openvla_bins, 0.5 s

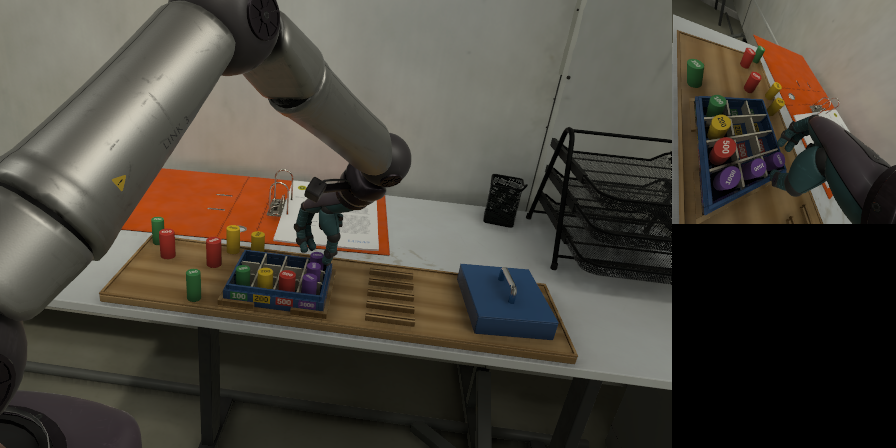R -32 47 951, -9 88 46, -63 -41 66, 36, tips 15 21 124, 24 72 125, 6 73 125, -10 41 63, -21 39 58. Base. Camera 538, 8 -89 -44

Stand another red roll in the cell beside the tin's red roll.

51 103 132 125 128 127 97 128 128 128 128 128 128 128 128 128 128 127 129 128 128 128 128 128 128
